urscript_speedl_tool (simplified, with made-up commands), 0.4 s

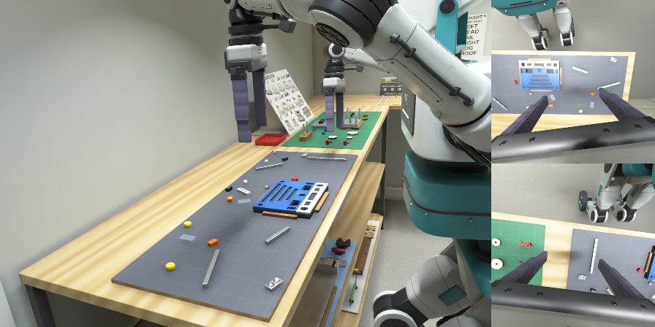R 292 301 1283, -2 99 -14, -44 -14 -89, 128. L 3 166 758, 0 100 0, -27 0 -96, 128. Base. Camera 408, -3 31 95, 100 8 0

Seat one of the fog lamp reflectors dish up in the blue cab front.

right: speedl(in_tool([-0.010, 0.110, 0.029, 0.05, 0.02, -0.02]), a=5)
right: rq_move(0)
left: speedl(in_tool([0.000, 0.000, 0.000, 0.00, 0.00, 0.00]), a=5)
left: rq_move(0)
set_base([0.000, 0.000, 0.000])
